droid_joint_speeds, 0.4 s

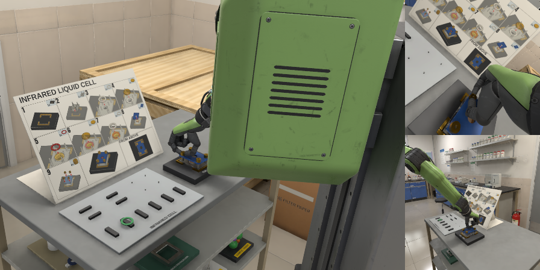R joints -51 69 62 14 87, 199 -660 46, -1 1 -100, 92 -39 -1, 3, tips 18 34 107, 18 58 108, 7 45 69, -10 41 62. Torso joints 869. Base. Camera 135 488 658, 1 -91 -42, -100 -4 7

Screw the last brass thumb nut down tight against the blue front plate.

[0.00, 0.00, 0.00, 0.00, 0.00, 0.92, -0.016, -0.012, 0.003, 0.012, 0.016, 0.003, 0.000, 0.000, 0.000, 0.000, 0.000, 0.000, 0.000, 0.000, 0.000, 0.000]
